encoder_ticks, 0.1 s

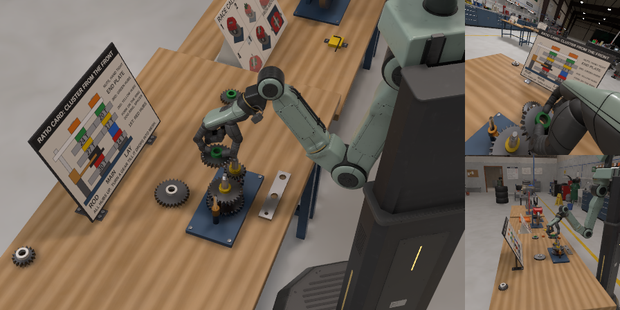R joints -59 6 135 18 -102 10, 223 429 176, -27 14 -95, 43 90 1, 14, tips 26 33 129, 23 78 131, 8 54 75, -14 52 67. Torso joints 655. Base. Camera -917 623 1464, 65 -14 -75, -20 -98 0
1379,2113,3582,2253,884,2164,14,26,33,129,23,78,131,8,54,75,-14,52,67,655,0,0,2048

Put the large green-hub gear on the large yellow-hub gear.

1328,2084,3618,2240,883,2190,0,27,55,118,28,56,119,8,54,75,-14,51,67,656,0,0,2048
